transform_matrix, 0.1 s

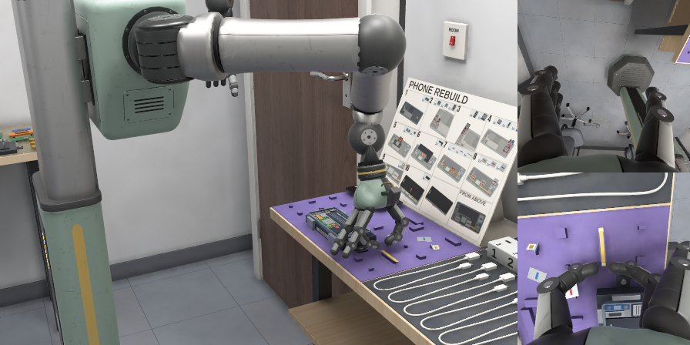R 472 -305 18, -1 -31 -95, -100 1 1, 12, tips 0 -16 129, 23 101 131, 0 14 131, -23 103 129. L 379 349 255, 0 0 -100, 0 -100 0, 126, tips 0 76 145, 23 -74 147, 0 -74 147, -23 -74 147. Base. Camera -225 -1324 632, 36 87 -34, 92 -40 -4
right matrix: -0.005 -1.000 -0.008 0.472 -0.951 0.007 -0.309 -0.305 0.309 0.007 -0.951 0.018; gripper: 0.012; thumb: 0.000 -0.016 0.129; index: 0.023 0.101 0.131; middle: 0.000 0.014 0.131; ring: -0.023 0.103 0.129
left matrix: 1.000 0.001 -0.002 0.379 0.001 -1.000 0.000 0.349 -0.002 0.000 -1.000 0.255; gripper: 0.126; thumb: 0.000 0.076 0.145; index: 0.023 -0.074 0.147; middle: 0.000 -0.074 0.147; ring: -0.023 -0.074 0.147
base: 0.000 0.000 0.000

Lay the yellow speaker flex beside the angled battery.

right matrix: -0.003 -1.000 -0.008 0.472 -0.951 0.006 -0.308 -0.305 0.308 0.007 -0.951 0.008; index: 0.023 0.103 0.129
left matrix: 1.000 0.001 -0.002 0.379 0.001 -1.000 0.001 0.349 -0.002 -0.001 -1.000 0.255
